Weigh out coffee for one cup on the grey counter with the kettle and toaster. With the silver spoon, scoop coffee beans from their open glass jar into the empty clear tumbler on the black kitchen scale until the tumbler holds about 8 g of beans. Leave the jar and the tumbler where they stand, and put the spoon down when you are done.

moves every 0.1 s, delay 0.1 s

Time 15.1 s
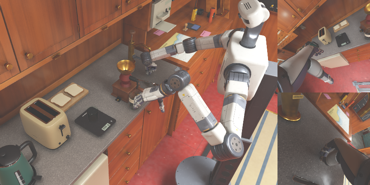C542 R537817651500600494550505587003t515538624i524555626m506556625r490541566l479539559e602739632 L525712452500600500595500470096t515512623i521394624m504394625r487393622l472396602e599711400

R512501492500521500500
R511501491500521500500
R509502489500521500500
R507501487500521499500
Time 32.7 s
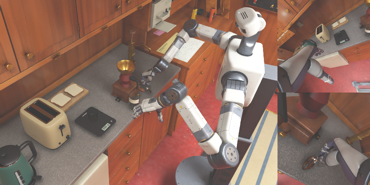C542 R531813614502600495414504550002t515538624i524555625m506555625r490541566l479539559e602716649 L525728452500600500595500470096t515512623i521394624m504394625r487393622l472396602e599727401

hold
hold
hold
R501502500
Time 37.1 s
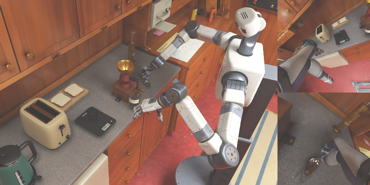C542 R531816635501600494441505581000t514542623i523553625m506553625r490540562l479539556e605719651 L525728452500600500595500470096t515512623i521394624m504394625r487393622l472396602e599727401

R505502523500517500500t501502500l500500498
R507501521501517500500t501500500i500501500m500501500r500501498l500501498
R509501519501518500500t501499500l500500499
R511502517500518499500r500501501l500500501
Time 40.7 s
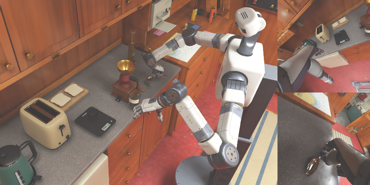C542 R550816641495600499584505553000t514543623i523553625m506554624r490542558l479541552e601730644 L525728452500600500595500470096t515512623i521394624m504394625r487393622l472396602e599727401

R498502487499518500500t501498501i500501500r500499503
R497502487499518500500l500500503
R496502488500518500500r500500502
R495501488500517500500t501498500r500500502l501500502
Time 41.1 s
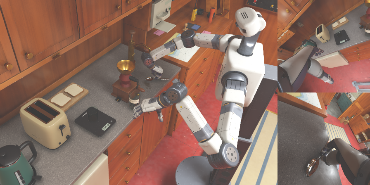C542 R549816636495600500595505532000t514542623i523553625m506554624r490541561l478540555e599732641 L525728452500600500595500470096t515512623i521394624m504394625r487393622l472396602e599727401

R495501487500518500500
R495502488500518500500
R494501488500518500500t501500500
R493501488499518501500t501503500i500499500m500498500
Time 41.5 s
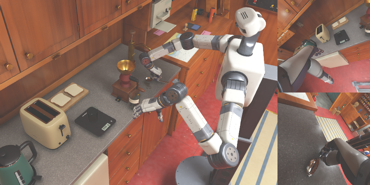C542 R548816632496600502600504509000t514541623i523554625m506554624r490541563l479540557e597734638 L525728452500600500595500470096t515512623i521394624m504394625r487393622l472396602e599727401

R493501488499518501500t502505499i500498499m500498499r500500497l500500498
R493502489500518500500t501503499
R494501489500517500500m500499500l500500498
R494501489500516500500t501500500i500499500m499500500r500501498l500501498
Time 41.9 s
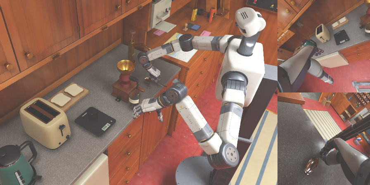C542 R546816628496600503599505485000t515543623i523553625m506553624r490541561l479540556e595736635 L525728452500600500595500470096t515512623i521394624m504394625r487393622l472396602e599727401

R498501489500513501500t501499500i500500501r500501499
R503501489500510500500l501500500
R509501490i500501500m500501500r500499501l500499501
R512501490500502500500t500499501r500499502l500499502
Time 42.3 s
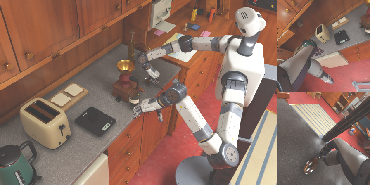C542 R545816624496600504594505467000t515541623i524553625m505553624r490542560l479541554e595737634 L525728452500600500595500470096t515512623i521394624m504394625r487393622l472396602e599727401

R511501492m501501501r499499502
R508501495t500502500i500499500m501499500
R504501497i500499500
Rr500501499l501500499
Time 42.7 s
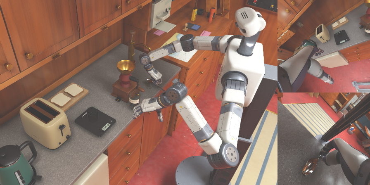C542 R549816621496600504594505466000t515540624i524554625m506554625r490541562l478540556e598737638 L525728452500600500595500470096t515512623i521394624m504394625r487393622l472396602e599727401

Rt501500500i500501500
Rm500501500l501500500
Rt501499500r500500501
R501497500500499500500r500499502l500500501
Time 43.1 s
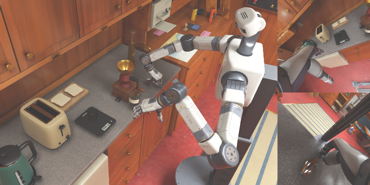C542 R549816620496600504594505466000t515541624i524553625m507554624r490541561l479540555e598738638 L525728452500600500595500470096t515512623i521394624m504394625r487393622l472396602e599727401

R501490500500497501500t500498500i500501500l500500501
R503485500500493502500r500500502l500500501
R505484499500489504500t500498501m500501501r500500502l500500502
R507486498500485505500t500487501i500512501m500512501r500500502
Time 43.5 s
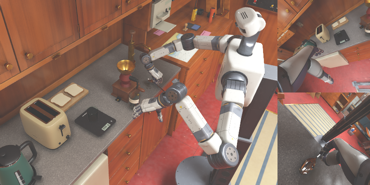C542 R549813620495600504595506469000t515540624i524554625m507554625r490540563l479540557e599736640 L525728452500600500595500470096t515512623i521394624m504394625r487393622l472396602e599727401

R507488498501482506500t500487501i500513501m500513501r500500502l500500502
R508489498501480506500t500489500i500511500r500500502
R509490498501480506500
R509491497500480507500
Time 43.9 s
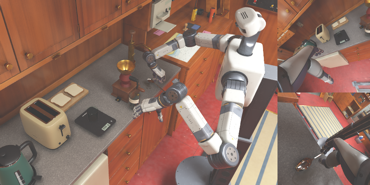C542 R552808619487599503599513491023t515528625i524566626m507566626r490541565l478540559e603732646 L525728452500600500595500470096t515512623i521394624m504394625r487393622l472396602e599727401

R509493498498482509500
R511497498496483510500
R512500498495484512500
R513503498494485513500
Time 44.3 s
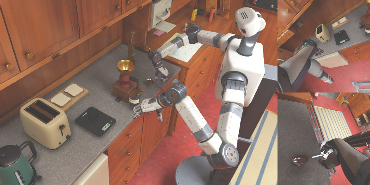C542 R555805618476597496596525515026t515526624i524567625m507567626r490541566l478540559e609729652 L525728452500600500595500470096t515512623i521394624m504394625r487393622l472396602e599727401

R513503498492486513500
R512503498492486513500
R512503497492485513500
R513504497493485513500
